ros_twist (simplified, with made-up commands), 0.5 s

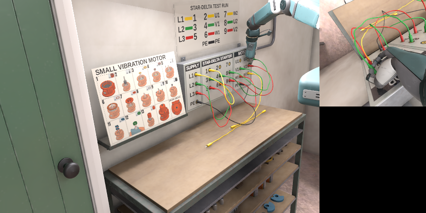R 659 -452 1162, 33 -70 -64, -5 66 -75, 0, tips 19 35 107, 19 57 107, 7 45 62. Camera -184 1025 1472, 72 -61 -33, -66 -74 -9

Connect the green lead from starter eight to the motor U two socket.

twist: {linear: {x: 0.002, y: 0.009, z: 0.010}, angular: {x: -0.01, y: -0.01, z: 0.01}}
gripper: {position: 0.000}
thumb: {thumb_x: 0.001, thumb_y: 0.011, thumb_z: -0.007}
index: {index_x: 0.001, index_y: -0.010, index_z: -0.005}
middle: {middle_x: 0.000, middle_y: 0.000, middle_z: 0.000}
